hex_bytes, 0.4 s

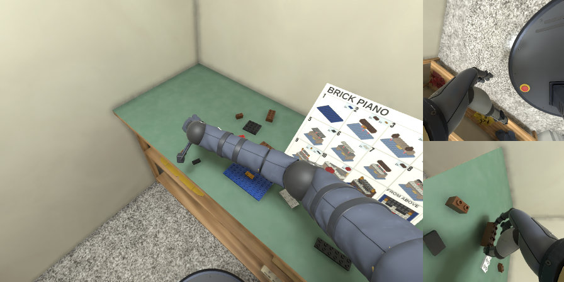R -47 608 537, 39 82 42, -73 0 68, 39, tips 14 11 125, 14 83 125, 6 45 62, -10 43 56, -22 42 51. L -269 985 -106, 24 66 -71, 47 -72 -51, 96, tips 15 12 123, 21 -106 124, 4 -106 125, -13 -107 122, -28 -104 102. Base. Head -2 51. Camera 1445, 0 77 64, 100 0 0

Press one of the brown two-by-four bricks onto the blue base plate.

82D802842800800800C2C800800800800800800800800800800800800800800800800800800800800800000800800800800800800800800800800800800800800800800800800800800
